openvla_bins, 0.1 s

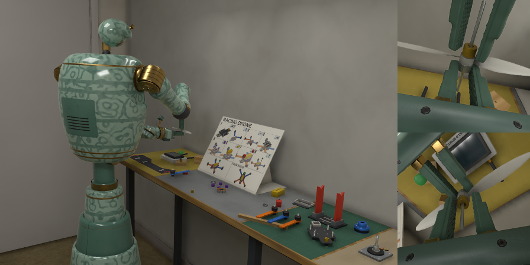R -100 -33 2367, -3 98 20, -20 -20 96, 24. L -105 5 2370, 81 2 59, 58 18 -80, 16. Base. Camera 1483, 3 -98 -20

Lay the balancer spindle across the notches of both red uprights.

128 128 128 129 89 120 55 128 128 128 128 128 128 0 128 128 128
